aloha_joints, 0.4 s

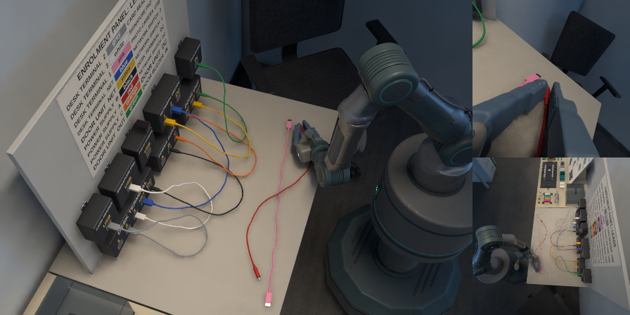R joints -42 37 139 89 -71 169, 448 64 18, 66 -67 -33, -68 -73 12, 9. Torso joints 23. Base. Camera 117 1003 1254, 30 -48 -82, -86 -52 -1
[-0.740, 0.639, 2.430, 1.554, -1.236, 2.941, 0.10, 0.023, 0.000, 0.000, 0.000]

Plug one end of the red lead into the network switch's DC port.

[-0.730, 0.508, 2.474, 1.523, -1.192, 2.894, 0.00, 0.023, 0.000, 0.000, 0.000]
